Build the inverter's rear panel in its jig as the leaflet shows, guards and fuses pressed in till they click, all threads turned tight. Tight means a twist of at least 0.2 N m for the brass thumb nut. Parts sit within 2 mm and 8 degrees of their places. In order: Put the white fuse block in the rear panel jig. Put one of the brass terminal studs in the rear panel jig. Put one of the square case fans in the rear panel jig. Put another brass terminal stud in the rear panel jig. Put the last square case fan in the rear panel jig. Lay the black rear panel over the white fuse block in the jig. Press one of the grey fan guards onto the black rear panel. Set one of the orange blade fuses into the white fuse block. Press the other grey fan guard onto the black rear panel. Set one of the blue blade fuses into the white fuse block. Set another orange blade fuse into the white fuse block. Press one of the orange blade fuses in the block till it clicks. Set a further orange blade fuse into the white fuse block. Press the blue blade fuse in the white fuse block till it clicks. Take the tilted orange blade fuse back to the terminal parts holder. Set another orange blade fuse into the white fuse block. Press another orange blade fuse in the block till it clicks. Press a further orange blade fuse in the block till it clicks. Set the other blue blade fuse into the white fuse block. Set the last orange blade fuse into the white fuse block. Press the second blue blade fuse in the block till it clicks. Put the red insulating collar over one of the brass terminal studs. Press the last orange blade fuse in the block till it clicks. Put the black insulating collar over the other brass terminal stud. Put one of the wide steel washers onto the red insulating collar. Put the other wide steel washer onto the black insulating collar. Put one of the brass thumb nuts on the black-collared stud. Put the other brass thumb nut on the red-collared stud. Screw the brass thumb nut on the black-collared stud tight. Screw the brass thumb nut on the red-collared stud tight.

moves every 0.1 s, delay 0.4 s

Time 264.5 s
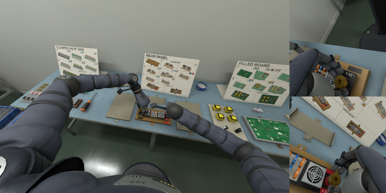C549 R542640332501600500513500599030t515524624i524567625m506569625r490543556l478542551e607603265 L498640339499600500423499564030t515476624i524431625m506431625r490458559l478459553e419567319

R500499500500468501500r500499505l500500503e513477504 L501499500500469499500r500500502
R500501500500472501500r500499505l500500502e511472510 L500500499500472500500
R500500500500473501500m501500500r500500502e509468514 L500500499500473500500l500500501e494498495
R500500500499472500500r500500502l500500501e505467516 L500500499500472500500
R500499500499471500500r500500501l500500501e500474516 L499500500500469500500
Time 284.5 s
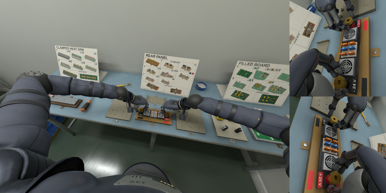C549 R542641332501600501409501542031t515524624i524570625m506570625r490541566l479539559e623572272 L498641339499600499415499447030t515476624i524430625m506430625r490460566l479461559e405561312

R499500500500451500500e470504526 L500500501501449500500e530526510
R499500500500448500500 L500500500500447501500
R500499500499446500500 L500500499500452501500
R500500499499446499500e456495530 L500500499500462501500e535517508
R500500499500446499500 L500501499500478501500
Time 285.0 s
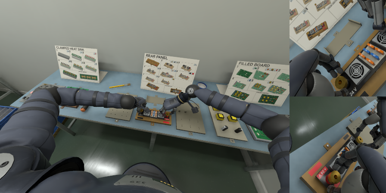C549 R542641332501600501403501474031t515524624i524570625m506570625r490541566l479539559e612575281 L498640340501600499472500404030t515476624i524430625m506430625r490460566l479461560e411576312

R500499500500447499500
R500499500500453499500e465491517
R500500500500462498500
R501500500501478498500
hold
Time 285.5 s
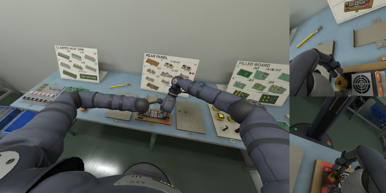C549 R542640331499600500476499403031t515524624i524570625m506570625r490541566l479539559e591573295 L498640340501600500527500404030t515476624i524430625m506430625r490460566l479461560e424583315

hold
hold
R500500499500496500500t500505500i500496500m500496500 L500499500500496500500t500496500i500503500m500505500
R500500499500493500500 L500499499500493501500i500509500
R500500499500495500500i500496500m500496500 L500499499500495501500m500505500
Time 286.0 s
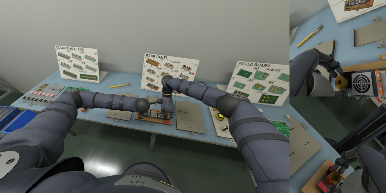C549 R542641331500600500503500400031t515524624i524570625m506570625r490541566l479539559e584571298 L498640340500600500527500404030t515476624i524430625m506430625r490460566l479461560e424583315

R500500500500500500500t500499500i500496500m500496500 L500500500500500500500t499497500i500503500m500505500
R500500500500510500500i500496500m500496500 L500500500500511500500t500498500i500499500m500501500
R500500500500522500500t500501500i500498500m500498500 L500500500500523500500t501492498i499502499m500502498r500500498l500499498
R500500500500537500500t501507498m500499499r500500499e522505491 L500500500500537499500t501490497i499504499m500503498r500500497l501500497e468482494
R500500500500548500500t501514497i499497499m500497498r500500497l500500497 L500500501500548499500t500495498i500502499m500501499r500500497l501500497
